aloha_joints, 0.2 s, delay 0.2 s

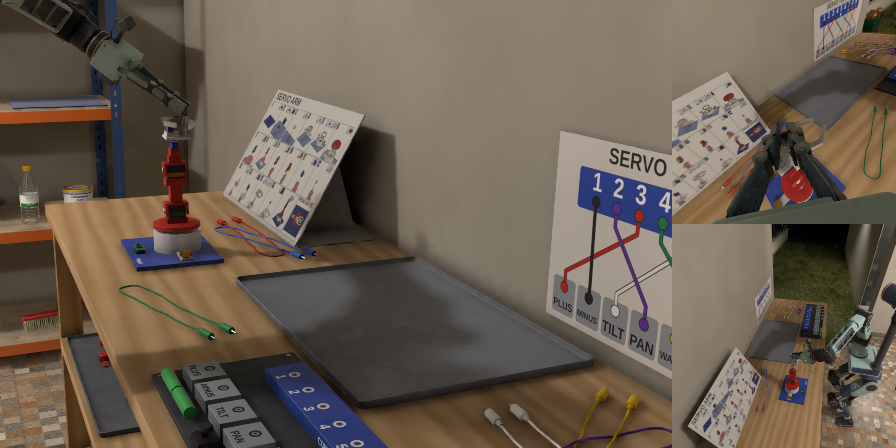R joints -62 30 -5 77 -54 80 -77, 513 349 326, 69 -44 -57, -53 -85 1, 13. Torso joints 288. Base. Camera 91 -1402 540, 39 88 -25, 91 -40 1
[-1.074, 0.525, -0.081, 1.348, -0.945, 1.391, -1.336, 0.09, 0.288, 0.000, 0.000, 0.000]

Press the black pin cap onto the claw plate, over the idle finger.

[-1.072, 0.527, -0.080, 1.347, -0.943, 1.390, -1.338, 0.00, 0.288, 0.000, 0.000, 0.000]
